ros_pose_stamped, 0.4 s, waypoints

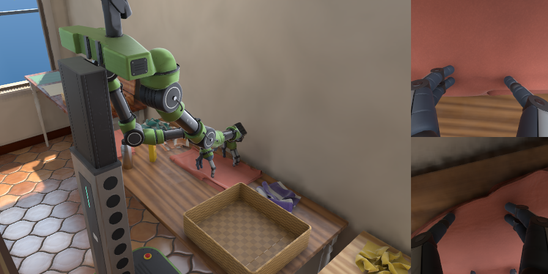R 664 -27 834, 5 0 -100, -11 -99 0, 89, tips 0 -54 146, 12 53 147, -12 53 147. L 479 -26 834, 0 0 -100, 0 -100 0, 89, tips 0 54 145, 12 -52 147, -12 -52 146. Base. Camera -561 -1217 1920, 57 66 -48, 76 -65 1
right_pose: {position: {x: 0.6638, y: -0.0267, z: 0.8336}, orientation: {x: -0.998, y: 0.054, z: -0.024, w: 0.001}}
right_gripper: {position: 0.0894}
right_thumb: {thumb_x: 0.0000, thumb_y: -0.0536, thumb_z: 0.1460}
right_index: {index_x: 0.0115, index_y: 0.0528, index_z: 0.1465}
right_middle: {middle_x: -0.0115, middle_y: 0.0530, middle_z: 0.1468}
left_pose: {position: {x: 0.4794, y: -0.0264, z: 0.8335}, orientation: {x: -1.000, y: 0.000, z: 0.002, w: 0.001}}
left_gripper: {position: 0.0890}
left_thumb: {thumb_x: 0.0000, thumb_y: 0.0537, thumb_z: 0.1454}
left_index: {index_x: 0.0115, index_y: -0.0524, index_z: 0.1467}
left_middle: {middle_x: -0.0115, middle_y: -0.0524, middle_z: 0.1465}
base: {forward: 0.0000, left: 0.0000, turn_left: 0.000}

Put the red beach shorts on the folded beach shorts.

right_pose: {position: {x: 0.6634, y: -0.0267, z: 0.8217}, orientation: {x: -0.998, y: 0.054, z: -0.024, w: 0.002}}
right_gripper: {position: 0.0895}
right_thumb: {thumb_x: 0.0000, thumb_y: -0.0539, thumb_z: 0.1460}
right_index: {index_x: 0.0115, index_y: 0.0532, index_z: 0.1468}
right_middle: {middle_x: -0.0115, middle_y: 0.0534, middle_z: 0.1467}
left_pose: {position: {x: 0.4796, y: -0.0265, z: 0.8212}, orientation: {x: -1.000, y: 0.001, z: 0.002, w: 0.000}}
left_gripper: {position: 0.0892}
left_thumb: {thumb_x: 0.0000, thumb_y: 0.0540, thumb_z: 0.1453}
left_index: {index_x: 0.0115, index_y: -0.0528, index_z: 0.1466}
left_middle: {middle_x: -0.0115, middle_y: -0.0528, middle_z: 0.1464}
base: {forward: 0.0002, left: 0.0000, turn_left: 0.000}
